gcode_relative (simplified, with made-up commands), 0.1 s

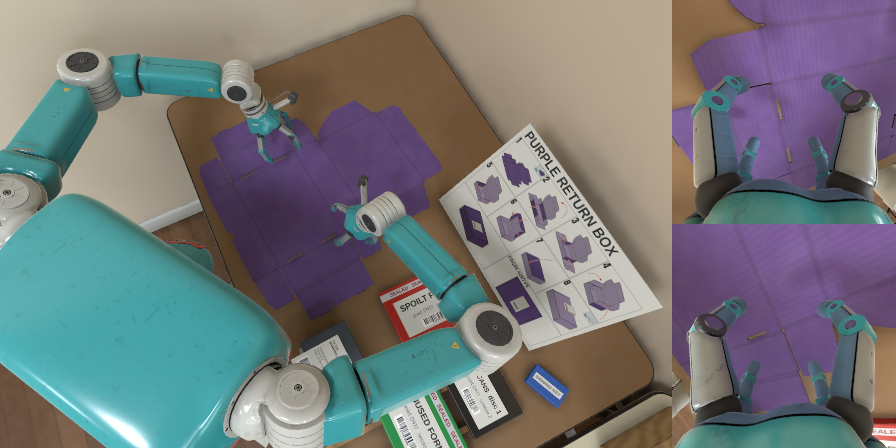R 420 -150 54, 5 33 -94, -13 -93 -33, 98, tips 0 -57 124, 54 0 125, 0 54 125, -54 0 125. L 511 124 70, 4 -33 -94, 14 -93 34, 98, tips 0 58 125, 54 0 125, 0 -54 125, -54 0 125. Base. Camera 122 -297 1018, 28 18 -94, 53 -85 -1

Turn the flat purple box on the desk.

T1 G91 G1 X0.4 Y0.3 Z-4.9 A0.0 B0.0 C0.0 S100.6
T1 M100 (thumb) 0.0 2.2 0.5
T2 G91 G1 X6.4 Y0.5 Z-9.6 A0.0 B0.0 C0.0 S101.1
T2 M100 (thumb) 0.0 -2.1 0.6
